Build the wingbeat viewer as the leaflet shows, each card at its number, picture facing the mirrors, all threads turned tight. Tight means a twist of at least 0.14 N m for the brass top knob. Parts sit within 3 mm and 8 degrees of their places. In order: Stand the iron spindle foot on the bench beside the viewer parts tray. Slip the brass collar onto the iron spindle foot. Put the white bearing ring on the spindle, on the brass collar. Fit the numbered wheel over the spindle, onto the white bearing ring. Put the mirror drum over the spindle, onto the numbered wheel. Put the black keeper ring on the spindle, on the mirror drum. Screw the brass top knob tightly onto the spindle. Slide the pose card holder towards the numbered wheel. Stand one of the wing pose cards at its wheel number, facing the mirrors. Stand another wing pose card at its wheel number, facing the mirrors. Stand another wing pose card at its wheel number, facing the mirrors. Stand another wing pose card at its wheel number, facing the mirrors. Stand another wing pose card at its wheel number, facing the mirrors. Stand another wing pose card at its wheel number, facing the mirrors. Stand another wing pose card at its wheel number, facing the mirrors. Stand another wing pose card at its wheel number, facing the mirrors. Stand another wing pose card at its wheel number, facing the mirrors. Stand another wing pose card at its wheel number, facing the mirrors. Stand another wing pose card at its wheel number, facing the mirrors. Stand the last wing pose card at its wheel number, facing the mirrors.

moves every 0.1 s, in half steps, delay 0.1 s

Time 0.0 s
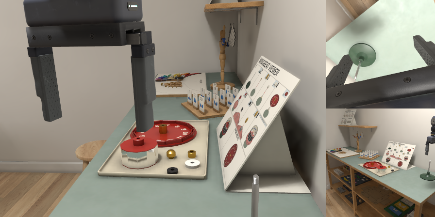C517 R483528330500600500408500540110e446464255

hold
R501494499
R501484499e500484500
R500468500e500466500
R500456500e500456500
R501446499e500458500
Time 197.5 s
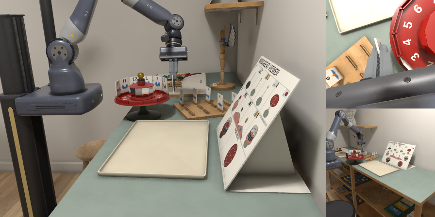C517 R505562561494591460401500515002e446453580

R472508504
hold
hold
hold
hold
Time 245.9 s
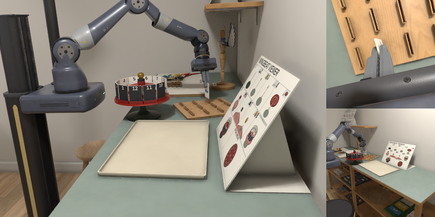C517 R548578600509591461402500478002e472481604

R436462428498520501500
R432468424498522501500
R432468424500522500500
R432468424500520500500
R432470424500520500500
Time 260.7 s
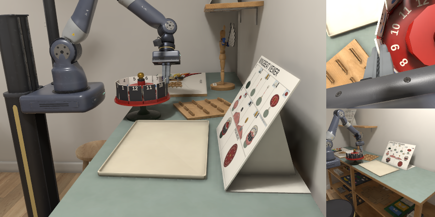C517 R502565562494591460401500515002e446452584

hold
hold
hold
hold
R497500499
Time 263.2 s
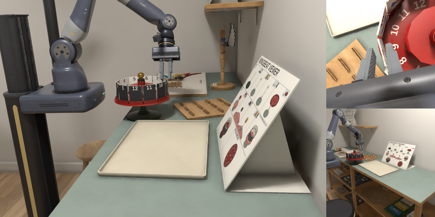C517 R502556562494591460401500515021e439448584

R448436477500500500540
R425464464500500500540
R413488460498500501540
R410500459498500501540
R417500462500500500540
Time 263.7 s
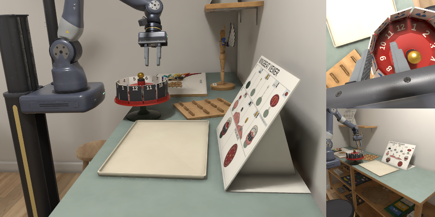C517 R487545555494591460401500515039e423441582

R435498470501500502540
R456500479501500502540
R478500489500500500540
R494500497498502501535
hold
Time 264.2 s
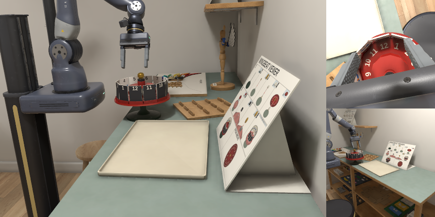C517 R472545548494592460401500515089e411439582

R502500499500500500500
hold
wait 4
R500500500
hold
hold
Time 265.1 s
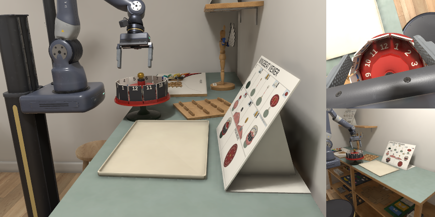C517 R472546549494591460401500515110e411439582

R492504502504494500460
R483508507511486499460
R472510511517478497460
R463514516522474499460
R461516517523472501460
R460516518524470502460
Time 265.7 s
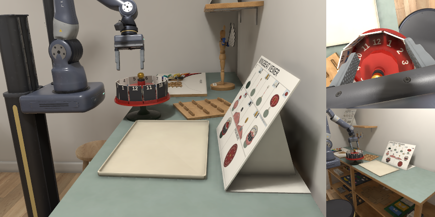C517 R467548551500595470400500501078e404438582

R460516518524468502460
R460514518525470504460
R457516517525470507500
R459518516522472506500
R474528510514480504500
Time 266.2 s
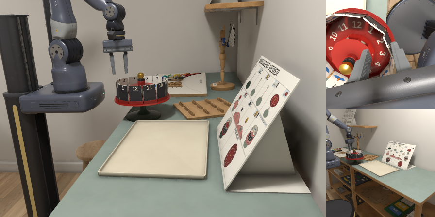C517 R456552556502600493404500473033e397437584

R487536505506490503500
R497526502
R498510501
hold
hold
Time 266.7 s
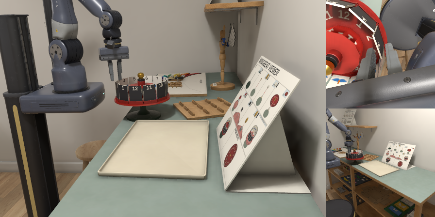C517 R452559558500600500407500464020e401438582

R502518499
R503536498
R502542499
R500536500
R499522498
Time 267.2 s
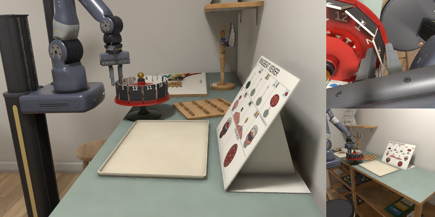C517 R452566558500600500407500464020e409439578

hold
hold
R500500500500498500480
R500500500
hold
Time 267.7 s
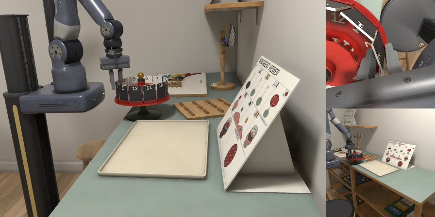C517 R452568558500600500407500463011e410439577

hold
R500498500500500500507
hold
hold
hold
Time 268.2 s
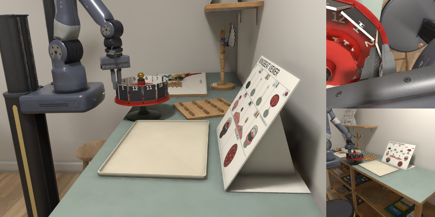C517 R452568558500600500407500463009e410439578

R500500500502500499511
hold
hold
R497500499
hold
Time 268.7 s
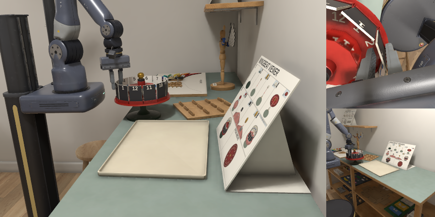C517 R452568558500600500407500463020e410439577

R500500500
hold
hold
hold
R499478498
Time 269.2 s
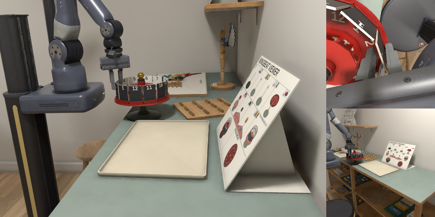C517 R452568558500600500407500463020e410439577

R499454498
R500426500
R504408502
R524406510
R549420518
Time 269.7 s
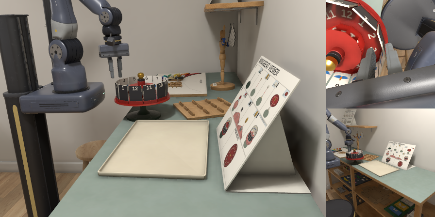C517 R453550558501600500407501463020e393438585

R575458527
R590496534
R598520539
R598528539500502500500
R595532538
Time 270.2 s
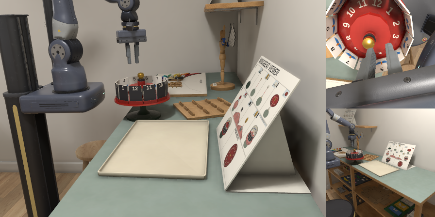C517 R472544566500600500407500463020e405438582

R595534538
R591536536
R584538531
R555540520
R524538510
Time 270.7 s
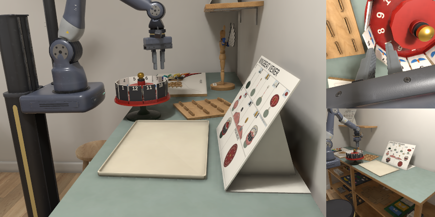C517 R499554576499600500407499464020e433445581

R505522502
R500508500
hold
hold
R497516499
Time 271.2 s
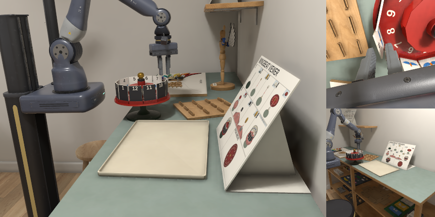C517 R500559577500600500407500464020e436446581

R497536499
R497542499
R497536499
R497522499
hold
